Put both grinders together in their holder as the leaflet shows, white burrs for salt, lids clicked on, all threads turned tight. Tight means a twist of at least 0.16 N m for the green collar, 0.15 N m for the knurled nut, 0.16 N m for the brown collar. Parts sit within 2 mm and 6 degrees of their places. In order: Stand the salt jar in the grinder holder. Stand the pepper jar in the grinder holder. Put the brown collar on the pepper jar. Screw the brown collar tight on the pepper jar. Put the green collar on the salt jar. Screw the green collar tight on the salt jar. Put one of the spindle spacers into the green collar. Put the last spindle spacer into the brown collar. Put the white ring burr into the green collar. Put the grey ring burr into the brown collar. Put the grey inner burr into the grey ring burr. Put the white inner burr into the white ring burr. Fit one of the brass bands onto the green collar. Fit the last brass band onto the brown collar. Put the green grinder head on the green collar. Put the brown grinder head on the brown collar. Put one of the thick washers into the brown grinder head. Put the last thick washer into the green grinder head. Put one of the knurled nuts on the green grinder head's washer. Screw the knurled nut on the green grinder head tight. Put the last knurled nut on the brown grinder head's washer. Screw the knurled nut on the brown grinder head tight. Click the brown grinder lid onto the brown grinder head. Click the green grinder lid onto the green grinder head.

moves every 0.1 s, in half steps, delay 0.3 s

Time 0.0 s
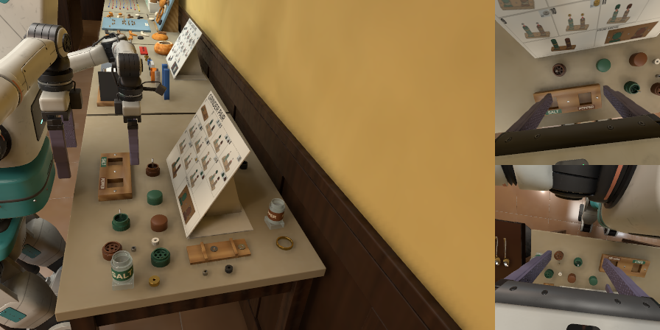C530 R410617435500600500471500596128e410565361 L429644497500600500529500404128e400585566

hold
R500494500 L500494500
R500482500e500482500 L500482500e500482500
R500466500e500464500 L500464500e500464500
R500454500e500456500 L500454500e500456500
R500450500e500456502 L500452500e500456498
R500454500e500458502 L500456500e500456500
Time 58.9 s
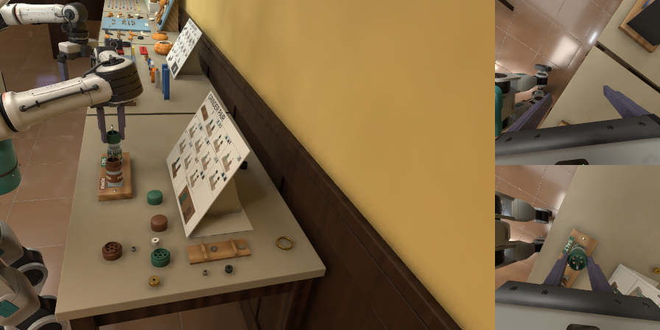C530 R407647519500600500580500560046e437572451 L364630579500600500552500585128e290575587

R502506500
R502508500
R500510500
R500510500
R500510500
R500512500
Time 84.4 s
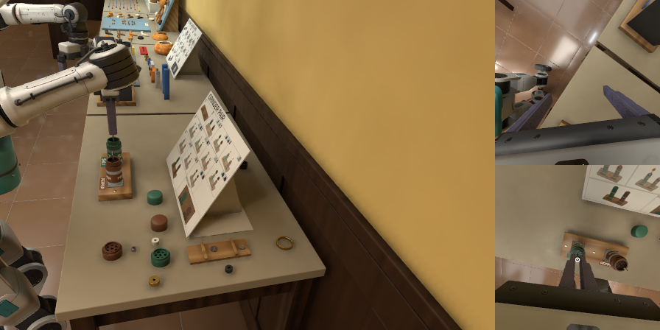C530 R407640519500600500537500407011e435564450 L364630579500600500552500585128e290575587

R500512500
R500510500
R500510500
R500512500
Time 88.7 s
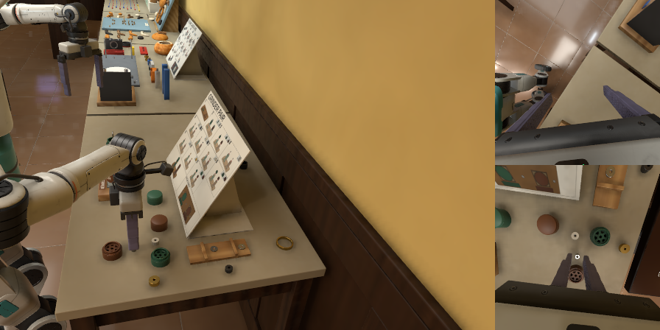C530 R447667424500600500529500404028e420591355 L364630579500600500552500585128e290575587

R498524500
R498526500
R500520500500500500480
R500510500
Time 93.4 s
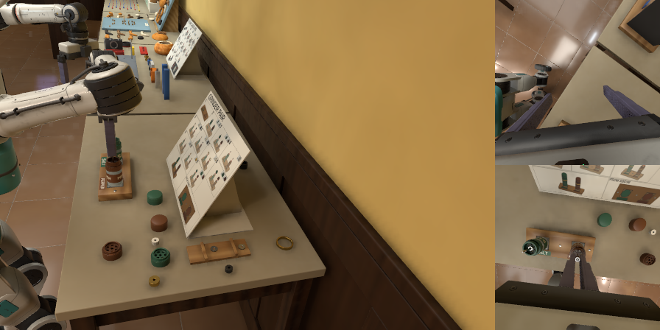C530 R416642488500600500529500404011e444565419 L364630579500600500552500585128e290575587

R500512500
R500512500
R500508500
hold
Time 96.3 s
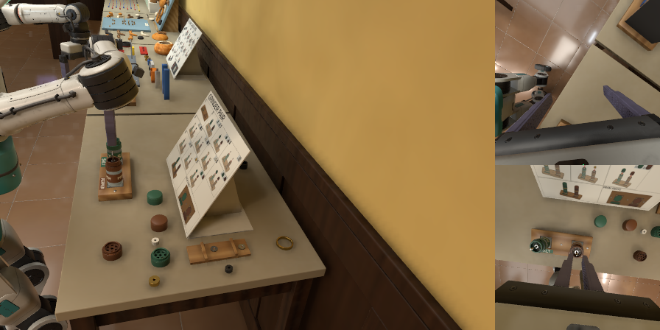C530 R418632487500600500527500404022e444561417 L367630579500600500554500584128e294575589

L502500500 B534498437
B531498442
B526499453
B518499468
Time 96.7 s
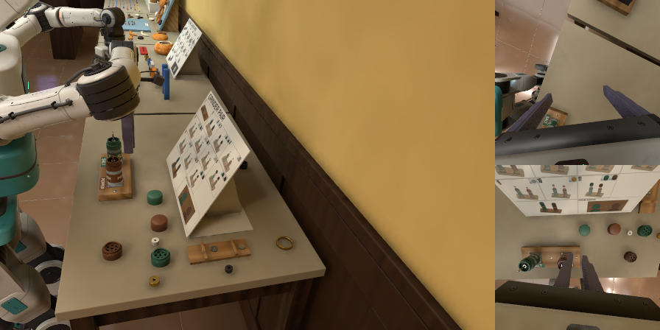C530 R434632478500600500510500401022e447561404 L400630577500600499567500574128e329574599

L496500501 B508500484
L494498501
R496498501
hold
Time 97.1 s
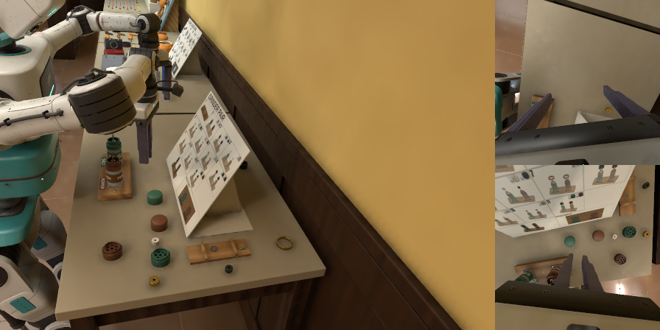C530 R446632468500600500496500400022e448561393 L427630571499600500578501563128e360574603

hold
hold
R500500500
hold
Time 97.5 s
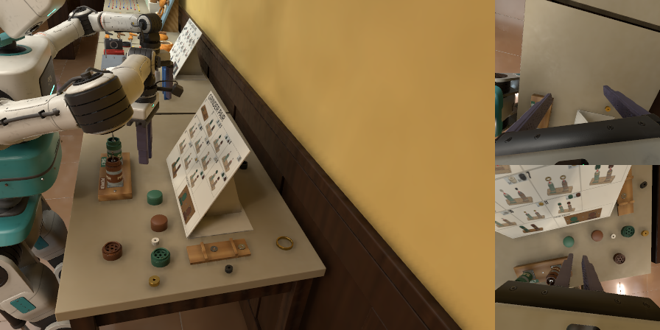C530 R446632468500600500495500400022e448561393 L427630571500600500578500563128e361575604

hold
L509498502500498498460
L522498505498492499460
L550508510495482495460
L579520518494474491460
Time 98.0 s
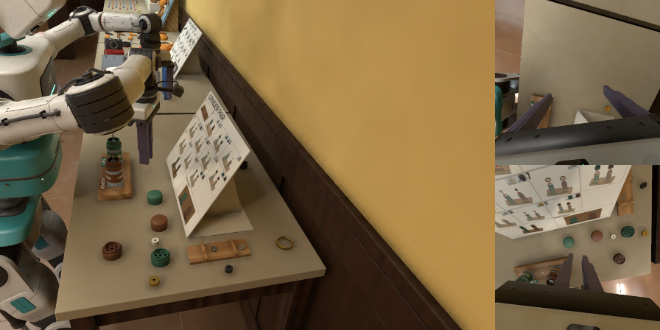C530 R446632468500600500495500400022e448561393 L428630571500600500578500563128e361575604

L598532523491468490460
L612540526491464488469
L618544528492460485500e558512477
L620544528492460483500e559512473
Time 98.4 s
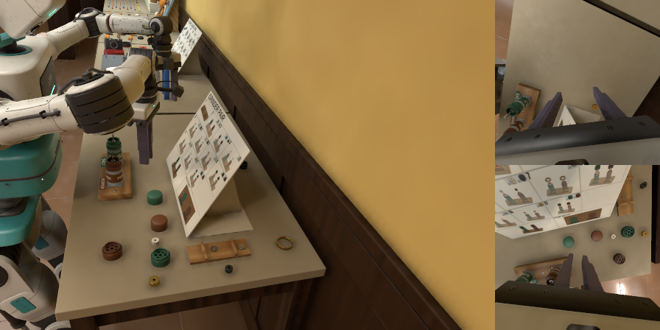C530 R446632468500600500495500400022e448561393 L441633574505600496567500574068e366575602

L619544524494462483500
L617544516496460483500
L617542498496460483500
L616542479498462482500
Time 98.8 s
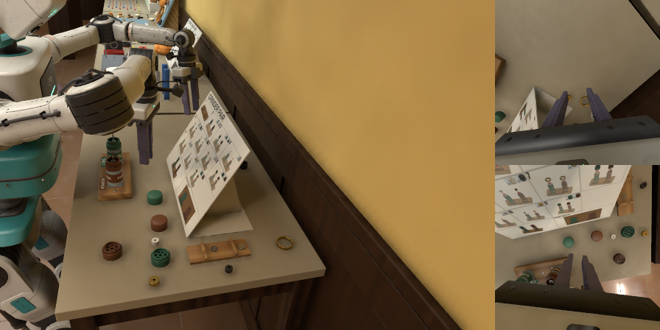C530 R446632468500600500495500400022e448561393 L467643580516598491543501590047e380578597

L615542463500462482500
L611540456500462482500
L600540456502466483500
L583540463502472485500
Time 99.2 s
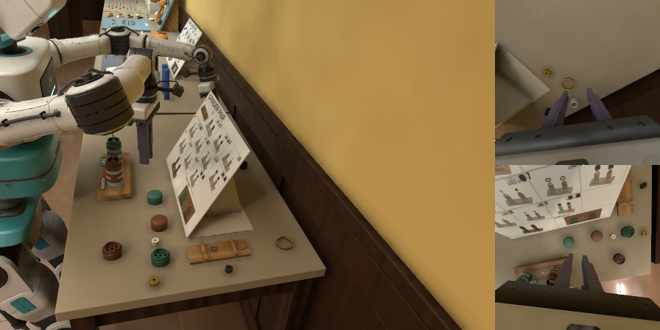C530 R446632468500600500495500400022e447561393 L492652578529596495515501599047e396584586

L556532476501482489500
L530522488500490494500
L512512497
L504504499
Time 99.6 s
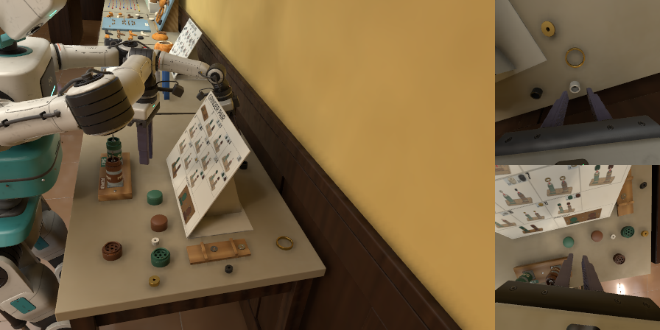C530 R446632468500600500495500400022e447561393 L512661569539592503491500600047e410591569

hold
hold
hold
hold
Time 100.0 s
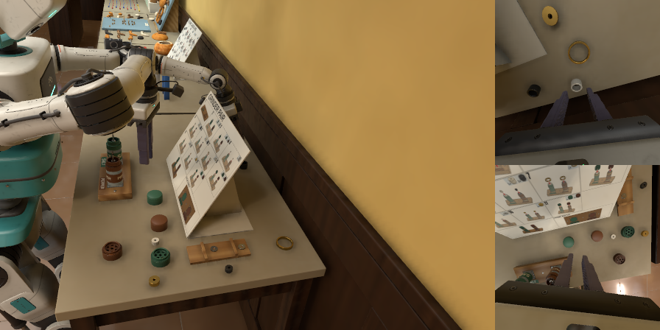C530 R446632468500600500495500400022e447561393 L514663568540591504488500599047e413593564

L500514500
L501526498
L501528498
L502520500502500500478
L500512500
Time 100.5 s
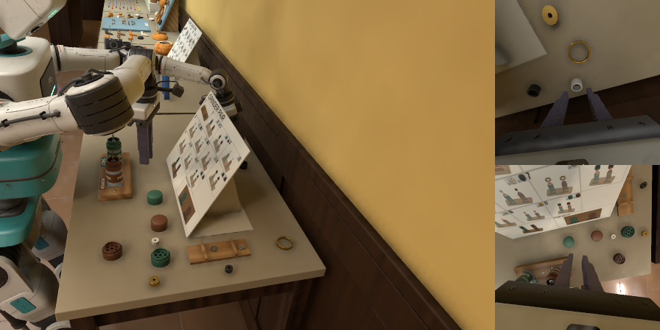C530 R446632468500600500495500400022e447561393 L515664568540591504489500599047e413594564

hold
hold
hold
hold
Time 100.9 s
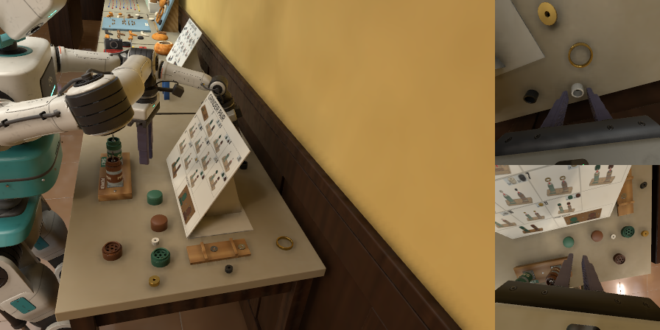C530 R446632468500600500495500400022e447561393 L515669568540591505489500599047e413596563

L500498502
L497490503
L487478505498504500500
L465462517498510500500
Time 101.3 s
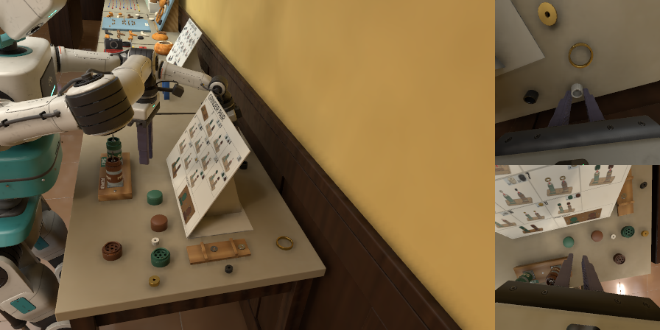C530 R446632468500600500495500400022e447561393 L515669568540591505489500599030e413596563

L441450527500516500500
L418442537500522500500
L405440542498528500500
L400440545499530502500
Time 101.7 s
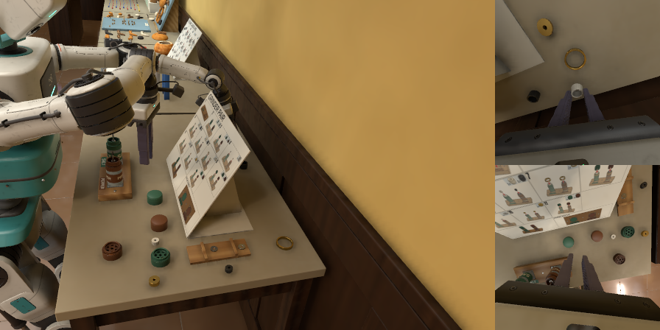C530 R446632468500600500495500400022e447561393 L510663571541591503493500600030e409593570

L400440545499528502500
L400442545499528502500e409478556
L400442545499528502500e410480545
L400440545499528502500
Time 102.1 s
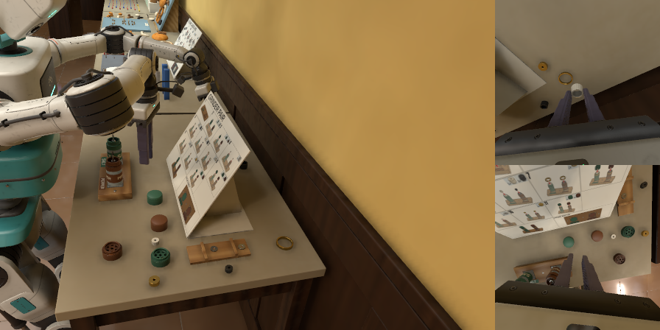C530 R446632468500600500495500400022e447561392 L489649580541591495514499599030e389585592

L401442543499530502500
L403444534499530502500
L407452515500530502500
L418466475500534502500
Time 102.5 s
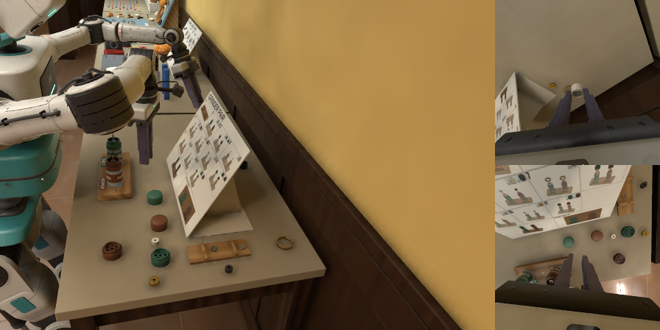C530 R446632468500600500495500400022e448561393 L467636590539591486534499594030e368581603

L427480438499536502500
L434490409499538502500
L436498392499540502500
L438500383499540502500
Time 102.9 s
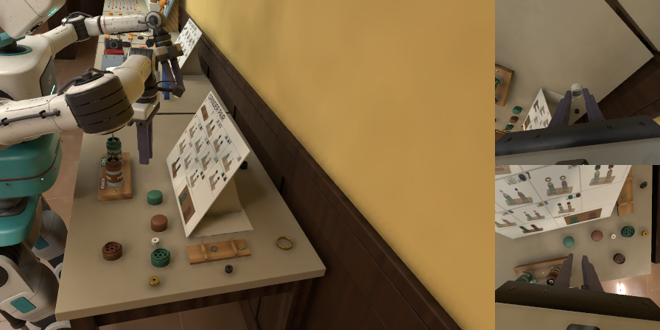C530 R446632468500600500495500400022e448561393 L447627589535591478556499583030e352582606

L438500383498540500500e494496500
L438500383498540500500e500490498
L436500384498540500500
L437500386499540502500
